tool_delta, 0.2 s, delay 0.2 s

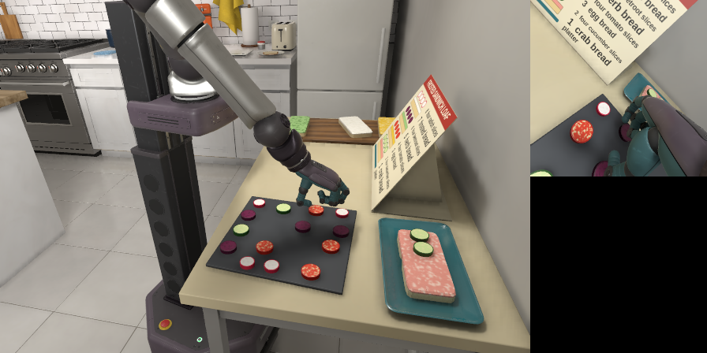R 116 467 704, 0 100 -1, 100 0 -2, 30, tips 16 16 107, 16 78 108, 6 44 74, -10 40 66, -22 39 59. Base. Camera 522, -2 47 88, 100 4 0

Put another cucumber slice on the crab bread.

R554421509500501490500t500500500i500500500m500500500r500500499l500500500 B500500500
